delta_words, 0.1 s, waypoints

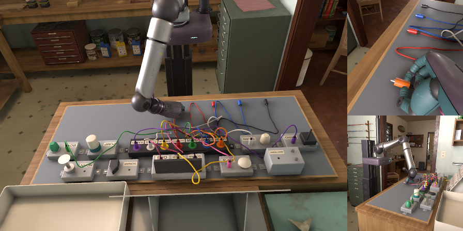R -48 799 884, 2 85 53, 100 -2 -1, 2, tips 17 34 106, 18 58 108, 7 44 64, -9 41 57, -21 41 52. Base. Camera 1708, -4 68 73, 100 6 0

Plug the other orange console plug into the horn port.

R left 58 up 27 near 6 close 2t501512494i503487493m500501499r500500500l500500500 B500499500
